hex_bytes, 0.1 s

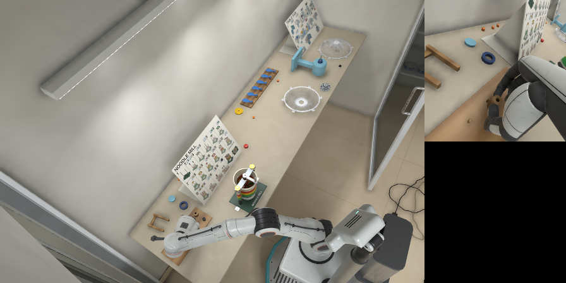R -384 1504 535, -14 99 4, 28 0 96, 6, tips 25 46 154, 26 83 156, 9 62 97, -14 57 87, -30 57 78. Base. Camera 1527, -13 80 59, 99 16 0

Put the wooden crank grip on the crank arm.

7F88077F5800800800FFF8008008008008008008008007EC8017FF7ED8018037EE800800800
